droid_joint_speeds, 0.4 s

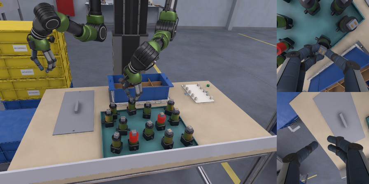R joints 31 -3 119 -42 -107 -111, 343 -461 221, 0 0 -100, 45 89 0, 21, tips 0 -20 146, 12 18 146, -12 18 146. L joints -30 20 72 36 -104 74, 476 -76 115, 4 2 -100, -78 -63 -5, 5, tips 0 13 145, 12 -15 147, -12 -3 145. Torso joints 844. Base. Camera 1145 -202 561, -83 19 -52, 19 98 5

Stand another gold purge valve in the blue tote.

[0.00, 0.00, 0.00, 0.00, 0.00, 0.00, 0.83, 0.000, 0.000, 0.000, 0.000, 0.000, 0.000, 0.000, 0.000, 0.000, 0.03, -0.50, 1.01, 0.03, 0.15, 1.04, 1.00, 0.000, -0.010, -0.006, 0.000, 0.010, -0.007, 0.000, 0.007, -0.004, 0.000, 0.000, 0.000, 0.000]
